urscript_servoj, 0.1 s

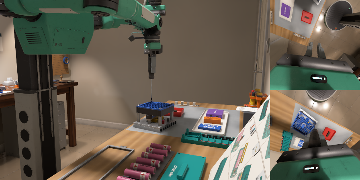R joints 86 3 -95 93 -95 84 54, 486 126 238, 0 1 -100, -61 79 1, 29. L joints 95 72 -70 127 107 -108 -16, 415 341 442, 0 -1 -100, -96 -27 0, 18. Torso joints 793. Base. Camera 877 -852 309, -43 89 -15, 90 44 -1
servoj([1.4952, 0.0456, -1.6565, 1.6295, -1.6519, 1.4717, 0.9384]) # right
rq_move(189) # right
servoj([1.6566, 1.2646, -1.2294, 2.2240, 1.8609, -1.8793, -0.2851]) # left
rq_move(214) # left
set_torso([0.793])
set_base([0.000, 0.000, 0.0000])

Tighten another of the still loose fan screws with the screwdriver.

servoj([1.4837, 0.0417, -1.6459, 1.6196, -1.6515, 1.4950, 1.4468]) # right
rq_move(255) # right
set_base([0.000, 0.000, -0.0001])
